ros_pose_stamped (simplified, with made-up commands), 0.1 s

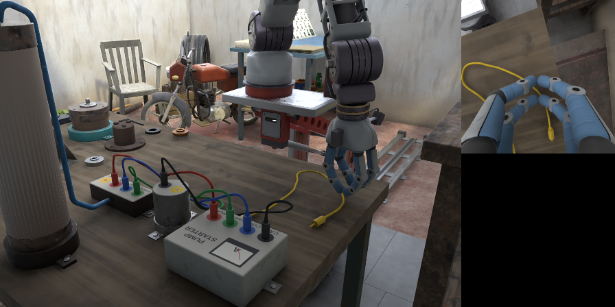R 693 456 33, -10 3 -99, 27 96 0, 0, tips 19 -9 145, 18 7 145, -18 7 145, -18 -7 145. Camera 1405 703 395, -73 -57 -38, -61 80 -1
pose: {position: {x: 0.6925, y: 0.4562, z: 0.0326}, orientation: {x: -0.138, y: -0.989, z: -0.008, w: 0.050}}
gripper: {position: 0.0000}
thumb: {thumb_x: 0.0186, thumb_y: -0.0086, thumb_z: 0.1451}
index: {index_x: 0.0184, index_y: 0.0068, index_z: 0.1447}
middle: {middle_x: -0.0184, middle_y: 0.0075, middle_z: 0.1451}
ring: {ring_x: -0.0184, ring_y: -0.0072, ring_z: 0.1451}

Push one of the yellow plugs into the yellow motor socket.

pose: {position: {x: 0.7231, y: 0.4300, z: 0.0406}, orientation: {x: -0.137, y: -0.989, z: -0.008, w: 0.050}}
gripper: {position: 0.0161}
thumb: {thumb_x: 0.0186, thumb_y: -0.0164, thumb_z: 0.1461}
index: {index_x: 0.0184, index_y: 0.0158, index_z: 0.1467}
middle: {middle_x: -0.0184, middle_y: 0.0158, middle_z: 0.1470}
ring: {ring_x: -0.0184, ring_y: -0.0161, ring_z: 0.1469}
